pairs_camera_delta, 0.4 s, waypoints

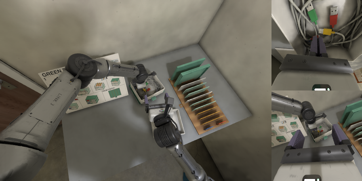R 94 36 571, -11 -73 68, 99 -10 5, 85. L 24 -27 843, 0 41 91, 26 88 -40, 3. Base. Head 17 66. Camera 803, 0 -41 -91

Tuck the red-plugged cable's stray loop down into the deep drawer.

R: position x=+0 y=+0 z=+0 rotation rx=+0.1 ry=-0.1 rz=+0.0 | L: position x=+0 y=+1 z=+1 rotation rx=+0.0 ry=+0.1 rz=+0.0 grip=+12 | base forward=+0 left=+0 turn_left=+0.0
